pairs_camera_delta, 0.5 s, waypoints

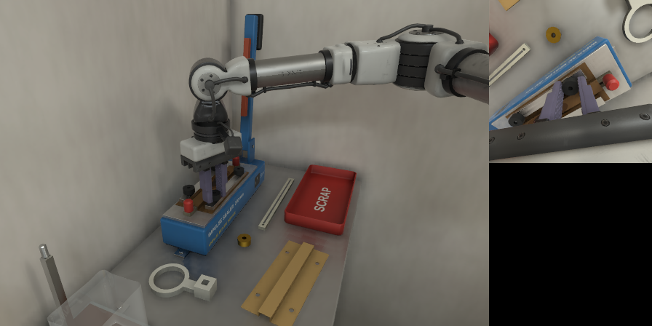R -60 60 647, 0 90 43, -72 30 -62, 24. Base. Camera 428, 0 -90 -43

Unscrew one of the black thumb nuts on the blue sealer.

position x=-2 y=+0 z=+0 rotation rx=-0.1 ry=-32.2 rz=-15.3 grip=+15 | base forward=+0 left=+0 turn_left=+0.0
